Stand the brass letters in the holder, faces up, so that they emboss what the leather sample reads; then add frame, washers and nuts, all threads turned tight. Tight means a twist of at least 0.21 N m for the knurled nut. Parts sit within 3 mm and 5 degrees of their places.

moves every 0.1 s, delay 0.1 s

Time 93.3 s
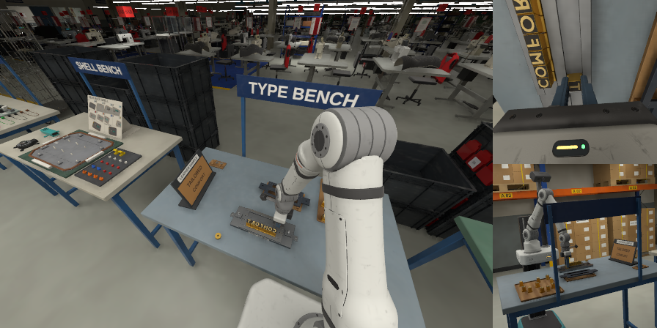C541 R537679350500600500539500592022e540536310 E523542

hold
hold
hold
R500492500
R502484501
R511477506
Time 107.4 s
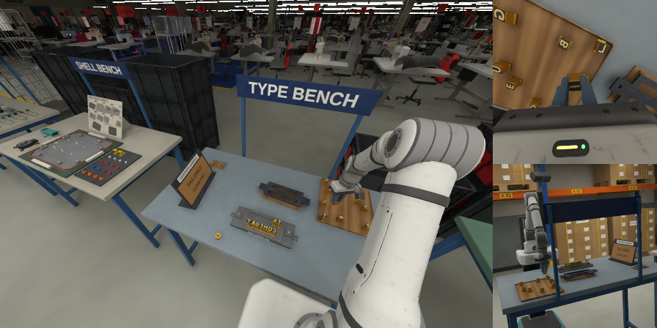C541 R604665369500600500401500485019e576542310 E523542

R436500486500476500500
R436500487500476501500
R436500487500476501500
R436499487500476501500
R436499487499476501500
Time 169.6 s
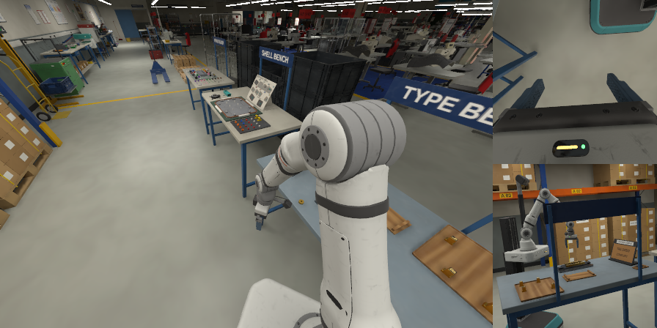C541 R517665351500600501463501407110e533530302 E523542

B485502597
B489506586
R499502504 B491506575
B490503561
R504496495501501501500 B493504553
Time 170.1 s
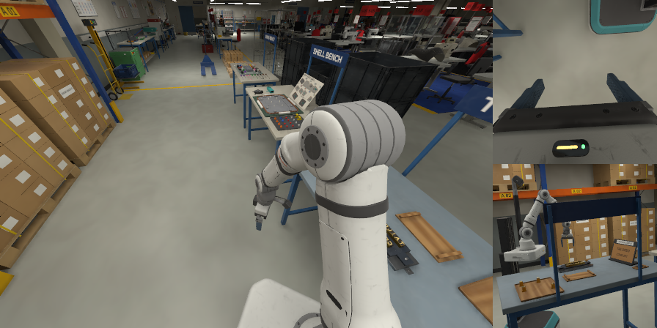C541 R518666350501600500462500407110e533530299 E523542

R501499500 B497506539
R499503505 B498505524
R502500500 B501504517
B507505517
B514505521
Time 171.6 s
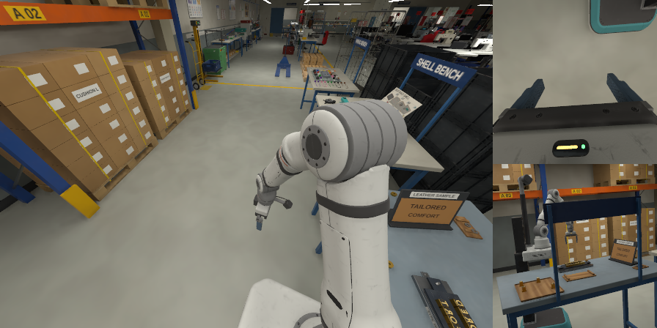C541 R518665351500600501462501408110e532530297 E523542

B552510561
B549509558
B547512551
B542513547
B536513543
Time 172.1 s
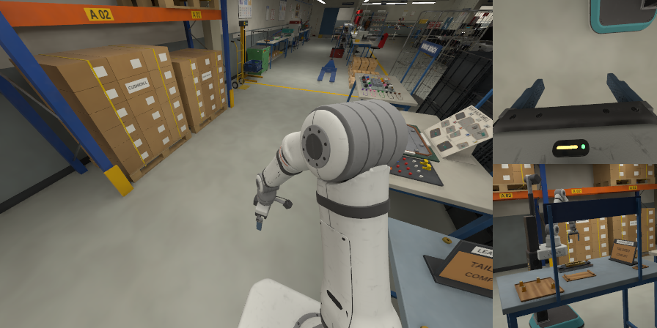C541 R518666350500600501462501408110e532530297 E523542

B531515533
B526517523
B520517518
R501499499 B514517510
B508519498
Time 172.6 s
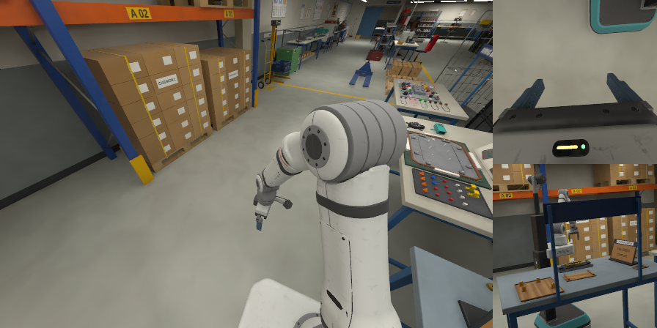C541 R518666351500600501462501408110e532530299 E523542

B505519492
B508519487
B514519479
B521518467
B528517453
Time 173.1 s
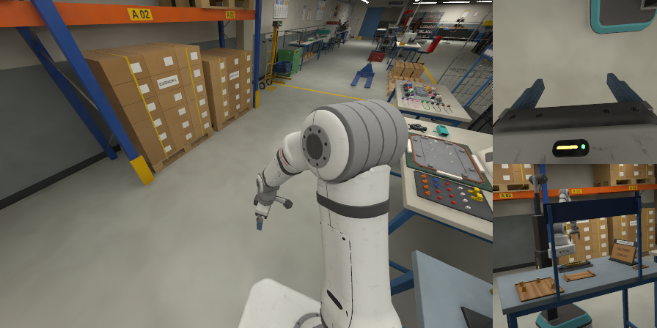C541 R518665351500600501462501408110e531530299 E523542

R501500501 B535516436
R502500501 B540514422
B544513411
R501500500 B547511403
R501500500500501500500 B550508396
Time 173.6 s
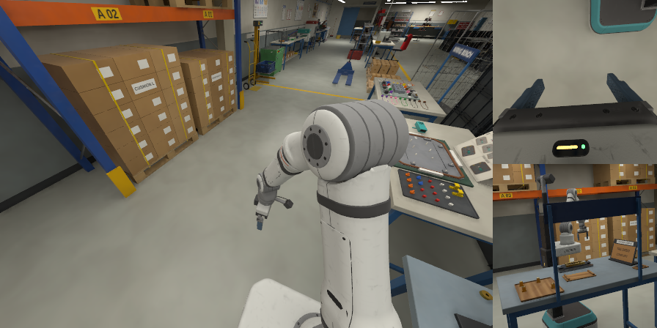C541 R519665351500600501462501408110e532530300 E523542

B552506392
B553504389
R500500500 B553501388
B552498389
B548497395
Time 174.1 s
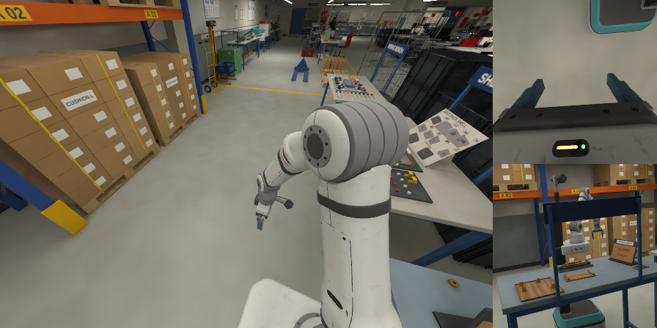C541 R519665351500600501461501408110e530530297 E523542

B544495402
B542491420
B538489436
R500500499 B532489449
B527487469
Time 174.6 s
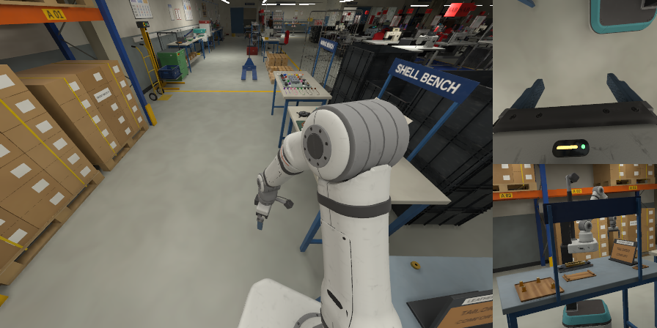C541 R519666351500600501461500408110e530530297 E523542

R499500499500499500500 B521485488
R499500499 B513484497
R497499498 B508483505
hold
hold
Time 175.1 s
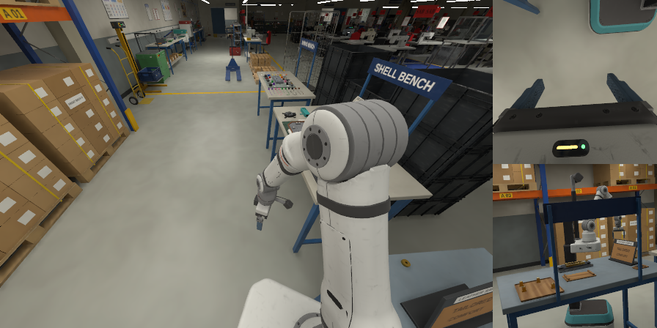C541 R518665351500600501462501408110e532530299 E523542

hold
hold
hold
hold
B500500500 E499500
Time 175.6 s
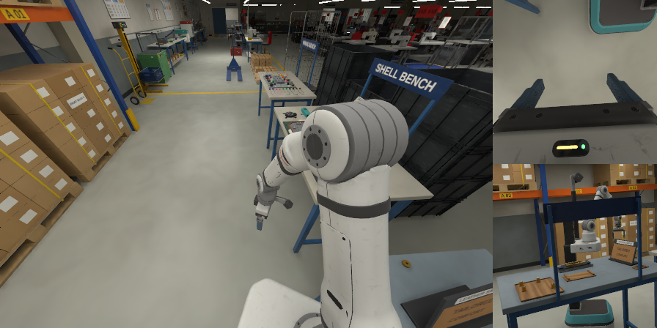C541 R518665351500600501462500408110e532530299 E523542

E489500
E468501
E439502
E408504
E380505
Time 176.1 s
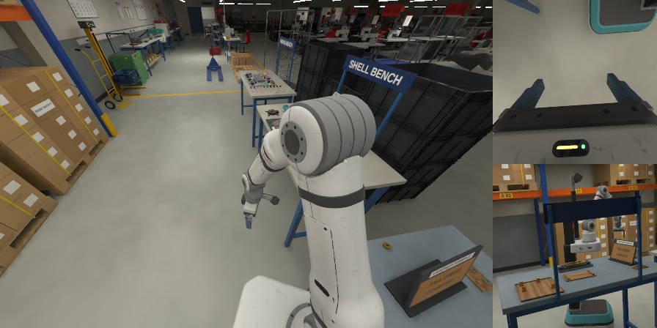C541 R500665352500600500476500403110e521530303 E514542

E358506
E342506
E333506
E331506
E337506
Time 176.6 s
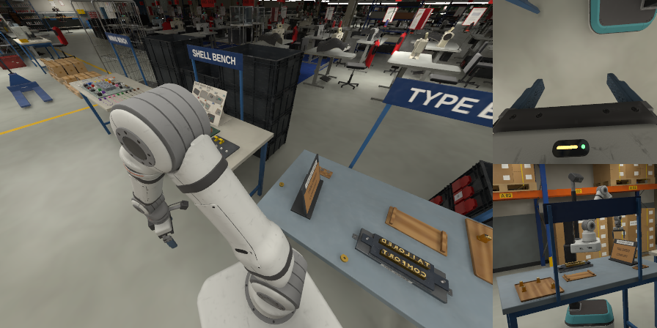C543 R415665320500600500551501414110e464529300 E470544

E351506
E372505
E399504
E430503
hold
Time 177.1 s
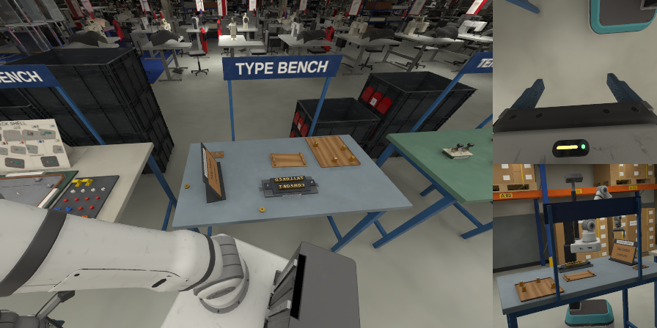C545 R378664245499600500595501469110e428529262 E429546

hold
hold
hold
hold
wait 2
R500491501500500500460
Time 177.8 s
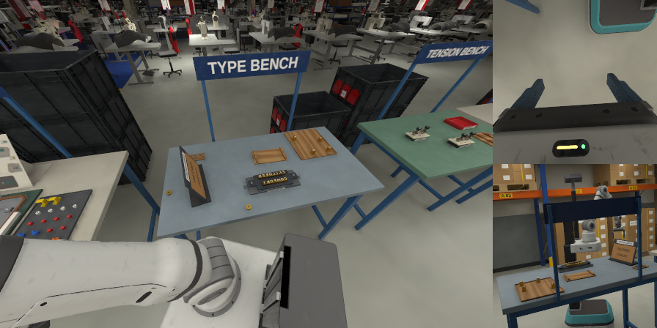C545 R378664234499600500597501478110e426528255 E423546

R500481501500500500460
R500464500500500500460
R500449500500500500460
R501440502500501500460
R502441509500501500460
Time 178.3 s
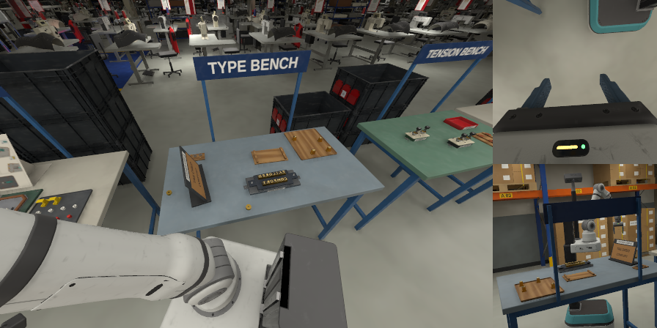C545 R377647234499600500597501478081e435523260 E423546

R505458528500504500460
R508477549500507499467
R510492561500509499500
R511498564501510500500
R512501564501510500500
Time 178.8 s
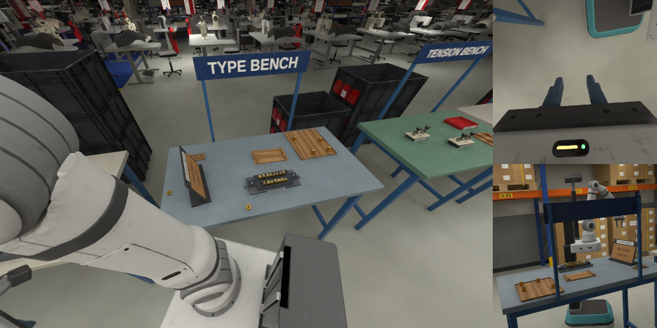C545 R382631258499600499594500465034e455516273 E423546

R511501565501509500500
R510501565501509500500
R511501565501510500500
R511501565501510500500
R511501565501510499500
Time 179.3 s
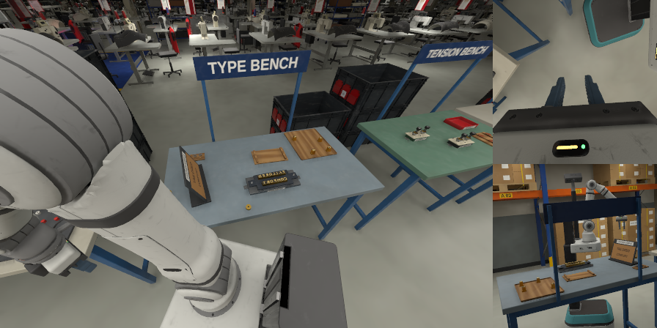C545 R387631288499600499587500451034e460515279 E423546

R510501565501509499500
R510501565501509500500
R511501566501510500500
R511501566501510500500
R511501566501509499500
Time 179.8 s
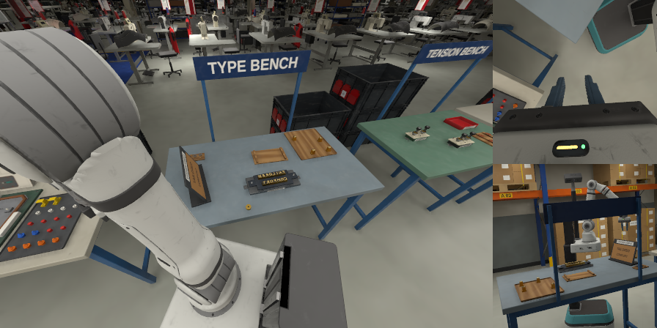C545 R393631322499600499577500436034e458515285 E423546

R511501566501509499500
R511501566501509500500
R510501565501510500500
R510501565501510500500
R510501566501509499500
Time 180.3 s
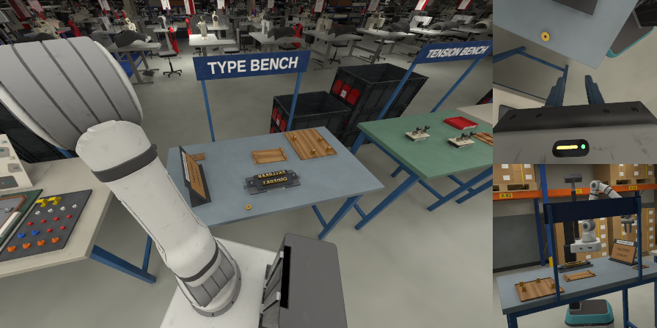C545 R400631356499600499565500424034e453518299 E423546

R511501566501509499500
R511501566501510500500
R511502566501510500500
R511502566501509500500
R510502566501509500500
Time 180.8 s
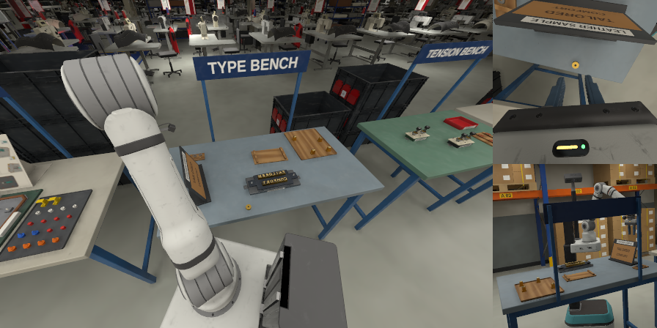C545 R406631390500600499551500414034e448526318 E423546

R510501565500510500500
R510501565500510499500
R511501565501509499500
R511501565501509500500
R511501564501510500500
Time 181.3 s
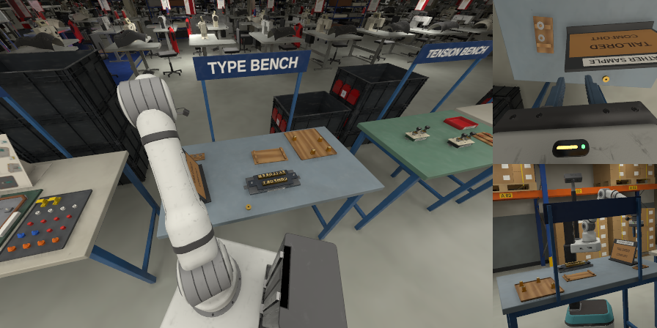C545 R412631423500600499536499407034e446541340 E423546

R510506562501509500500
R508513557501508500500
R505533539501506500500
R503553519
R500563505
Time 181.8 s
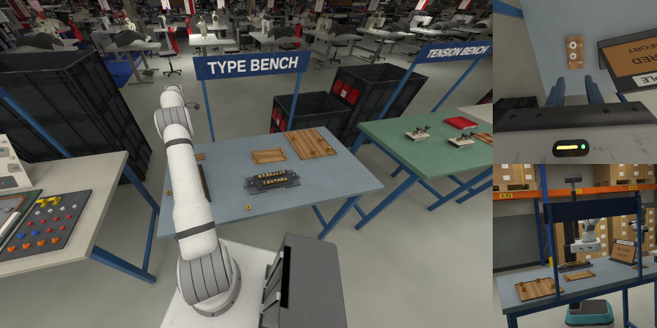C545 R417644450500600500522500402034e445570363 E423546

R499564500
R499558500
R500549499500500500500
R500535500
R500522500
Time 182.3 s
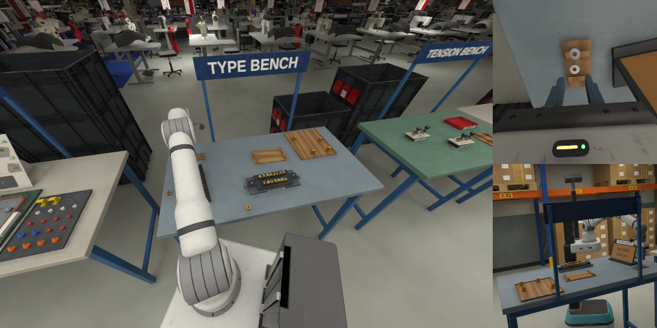C545 R417671450500600500522500402034e444579367 E423546

R500510500
hold
hold
hold
R500504500
R500509500
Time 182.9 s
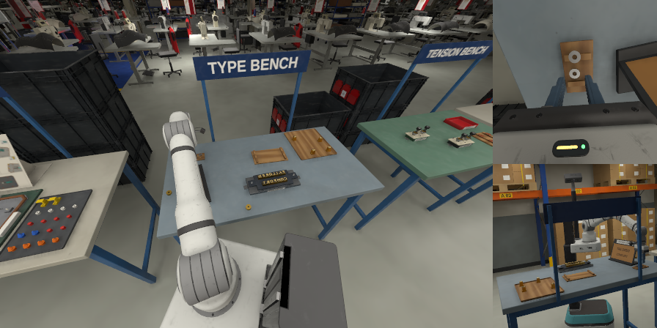C545 R417675451500600500522500402034e443582368 E423546

R500514500
R500516500
R500514500
R500510500
R500505500
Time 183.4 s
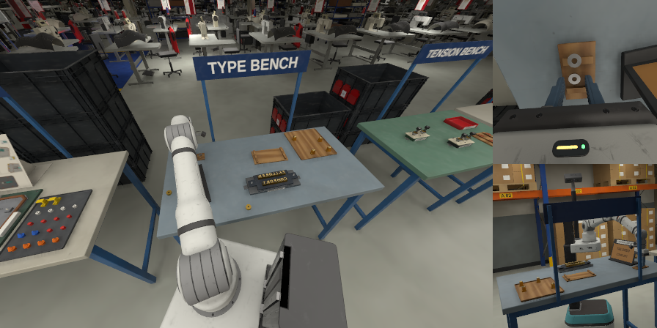C545 R417681450500600500522500402034e443586369 E423546

R500503500
hold
hold
R500500500500500500466
hold
hold
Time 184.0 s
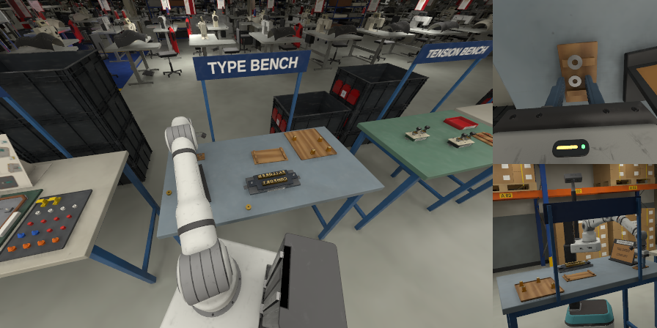C545 R417683451500600500522500402034e443587369 E423546

hold
hold
hold
hold
hold
R500491500
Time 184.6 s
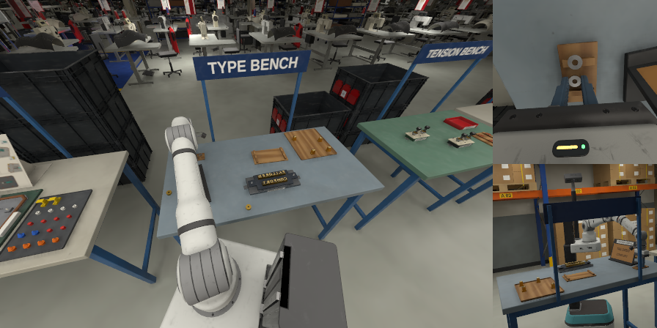C545 R417683451500600500522500402020e443587369 E423546

R501482499
R508469495
R518463489
R533472480
R546488471
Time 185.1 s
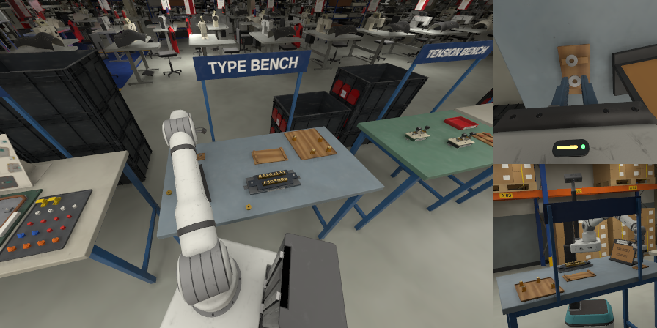C545 R420672448500600500522500402020e445577366 E423546

R553498467
R554500466
R554500466
R554500466
R554500467
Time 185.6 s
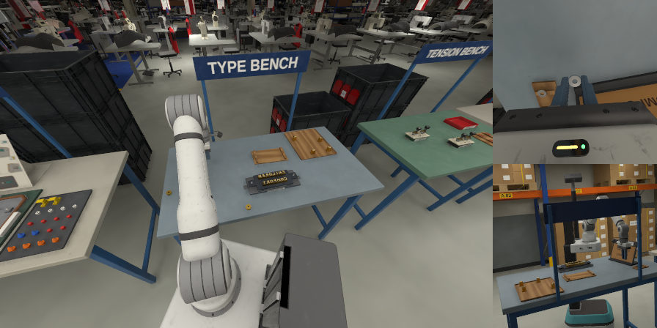C545 R446669432500600500522500402020e459555358 E423546

R553500467
R553500467
R553500466
R554500467
R554500467
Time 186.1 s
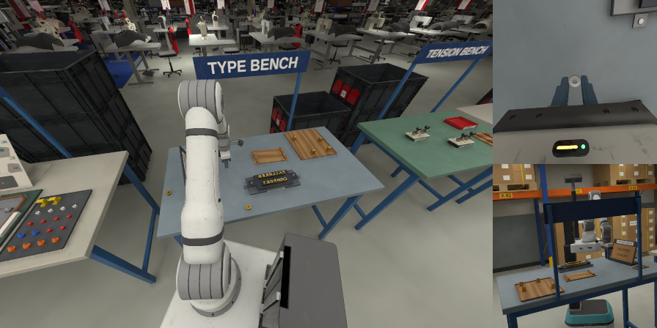C545 R477669412500600500522500402020e477542347 E423546

R553500467
R552499467
R546499471
R538500477
R525502485
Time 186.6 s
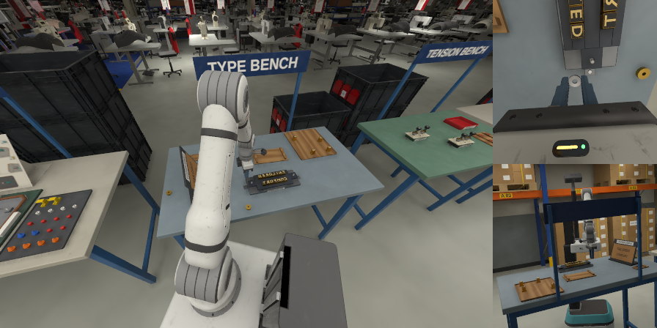C545 R501669397500600500522500402020e488537341 E423546

R514504491
R506503496
R502501499
hold
hold
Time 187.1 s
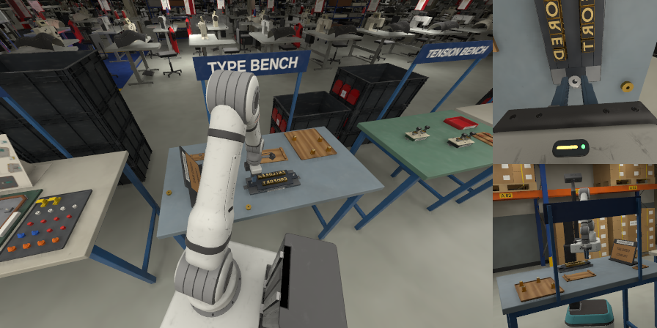C545 R509670392500600500522500402020e492537339 E423546

R498502500
R497504499
R496506498
R496507497
R497507498
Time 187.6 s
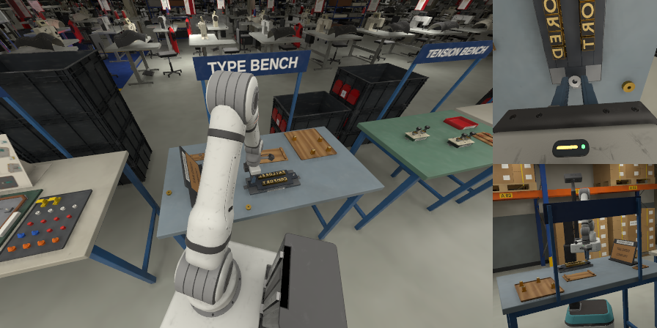C545 R508672391500600500522500402020e492537340 E423546

R499506500
R500505500
R500504500
R500505500
R500506500
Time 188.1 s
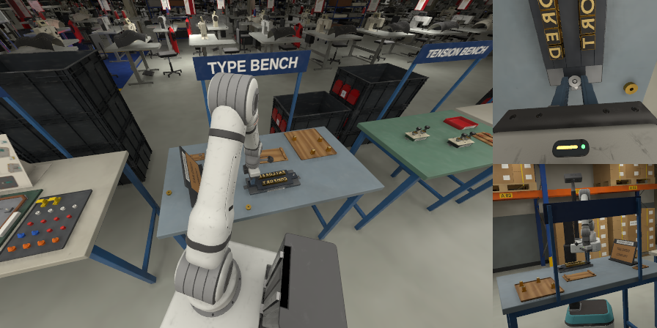C545 R507675391500600500522500402020e492539341 E423546

R500506500
R500505500
hold
hold
hold
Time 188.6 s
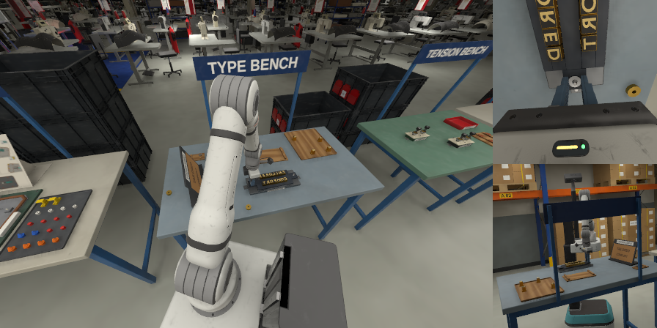C545 R507677391500600500522500402020e492540343 E423546

R500500500500500500514
hold
hold
hold
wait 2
R499492501
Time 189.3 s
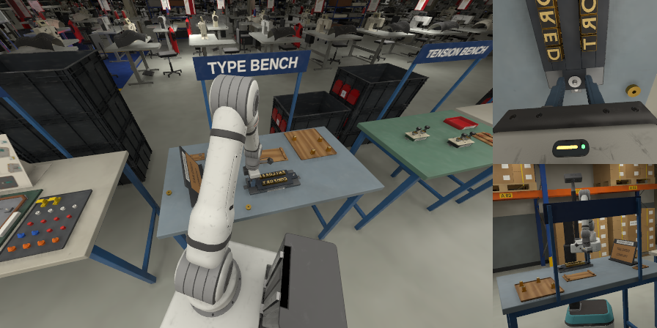C545 R507677391500600500522500402034e492540343 E423546

R496484503
R483480512
R468482523
R456489532
R451496536
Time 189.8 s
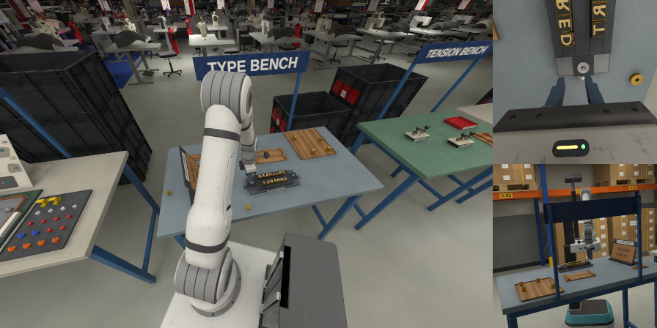C545 R500670396500600500522500402034e487537341 E423546

R449499537
R448500538
R448500537
R449500537
R448500537
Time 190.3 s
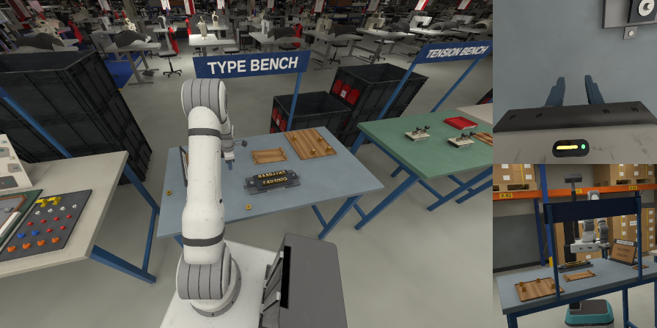C545 R474669416501600500522499402034e473544350 E423546

R448500538
R448500538
R449500537
R449500537
R450500536
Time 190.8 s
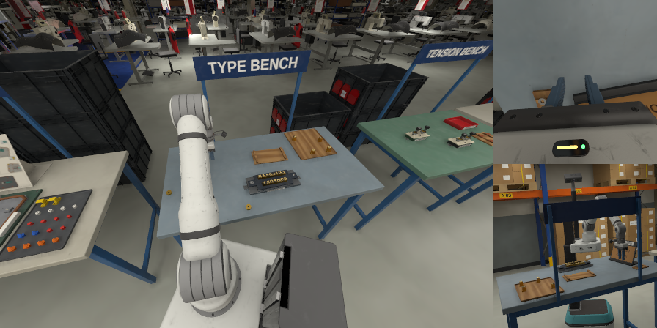C545 R444669438501600499522499402034e456562362 E423546

R455501533
R463502527
R477506517
R489509508
R498507503
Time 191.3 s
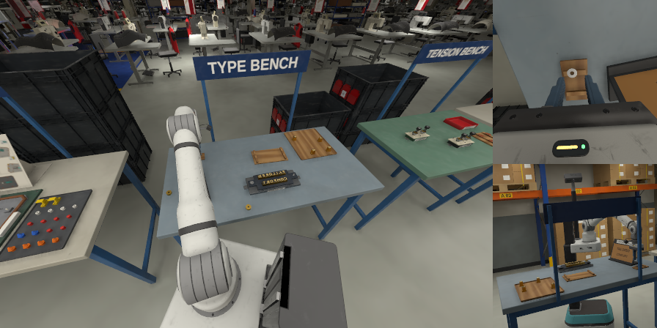C545 R426671451501600500522499402034e449577367 E423546

R500502501
hold
hold
hold
hold
R501500500
